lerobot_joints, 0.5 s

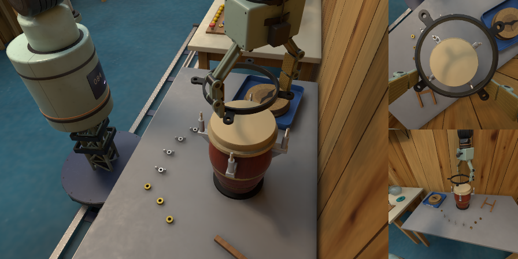R joints 27 35 99 0 46 29, 720 -353 1037, -1 1 -100, 84 55 0, 166. Torso joints 143. Base. Camera 678 -870 1470, -13 68 -72, 99 13 -7
{"j1.pos": 27.2, "j2.pos": 35.5, "j3.pos": 99.3, "j4.pos": 0.3, "j5.pos": 45.9, "j6.pos": 29.5, "grip.pos": 95, "t1.pos": 143.4, "forward.pos": 0.0, "left.pos": 0.0, "turn_left.pos": 0.0}

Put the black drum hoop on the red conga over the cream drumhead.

{"j1.pos": 28.0, "j2.pos": 36.4, "j3.pos": 97.0, "j4.pos": -0.2, "j5.pos": 46.3, "j6.pos": 29.2, "grip.pos": 85, "t1.pos": 143.5, "forward.pos": 0.1, "left.pos": 0.1, "turn_left.pos": 0.0}
